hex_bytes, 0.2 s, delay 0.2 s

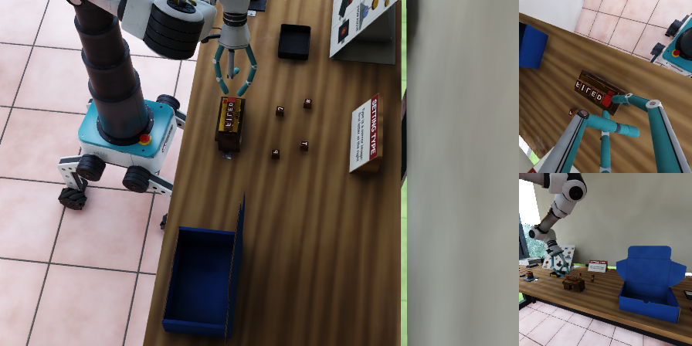R -51 1459 1056, -4 92 -40, 18 40 90, 50, tips 0 53 154, 17 10 200, -18 10 200. Base. Camera 1568, 1 87 49, 100 -2 0

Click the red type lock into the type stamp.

7FD7EB8016D388FAECB77800800800800800800800800800800800800
